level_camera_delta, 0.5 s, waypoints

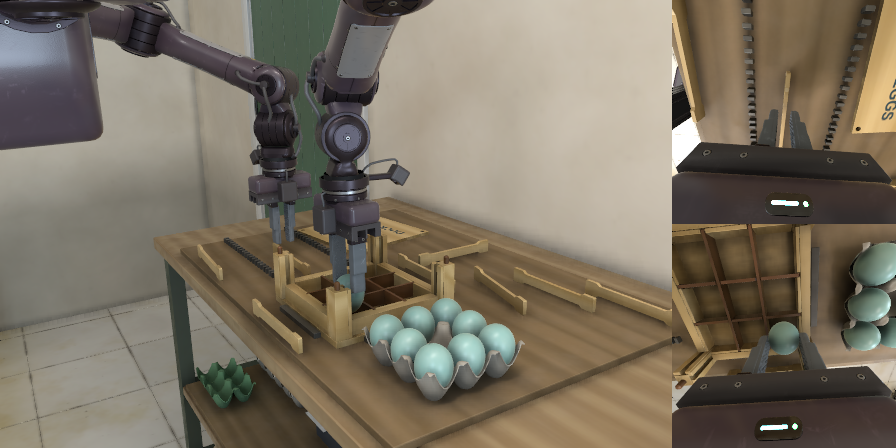R 7 327 845, 1 100 -2, 49 -3 -87, 41. L -114 351 1149, 0 100 0, 88 0 47, 16. Base. Camera 416, -1 28 96, 100 3 0

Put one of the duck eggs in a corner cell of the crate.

R500516500499500500511 L500500500 B500500500
